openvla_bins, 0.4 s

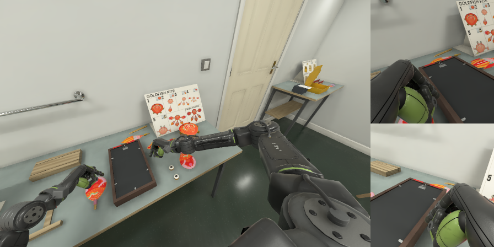R -176 164 641, -60 72 35, -60 -69 40, 0, tips 21 44 80, 17 46 124, 6 43 75, -10 40 66, -22 39 59. L -373 228 545, 43 36 83, 34 79 -51, 0, tips 21 -44 80, 18 -48 125, 6 -43 74, -10 -40 66, -22 -38 60. Base. Camera 604, 0 -80 -60

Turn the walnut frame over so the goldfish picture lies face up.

128 128 128 128 128 128 0 128 128 128 128 128 128 128 128 128 128 128 128 128 128 128 128 131 128 128 129 127 0 128 128 128 128 128 128 128 128 128 128 128 128 128 128 128 128 128 128
